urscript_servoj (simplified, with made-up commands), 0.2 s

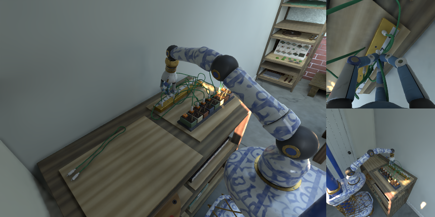R joints 1 56 -18 49 20 69 -16, 711 -78 952, 15 5 -99, 99 -1 15, 1, tips 0 -13 145, 6 2 146, -5 3 146. Torso joints 520. Base. Camera 101 562 1537, 56 -55 -63, -72 -69 -3
servoj([0.0190, 0.9746, -0.3091, 0.8591, 0.3545, 1.2040, -0.2798])
rq_move(253)
set_thumb([0.000, -0.013, 0.145])
set_index([0.006, 0.002, 0.146])
set_middle([-0.005, 0.003, 0.146])
set_torso([0.520])
set_base([0.000, 0.000, 0.0000])

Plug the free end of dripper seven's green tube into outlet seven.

servoj([0.0149, 0.9758, -0.3082, 0.8833, 0.3536, 1.1728, -0.2846])
rq_move(255)
set_thumb([0.000, -0.005, 0.141])
set_index([-0.008, -0.004, 0.137])
set_middle([0.008, -0.004, 0.138])
set_base([0.000, 0.000, 0.0002])
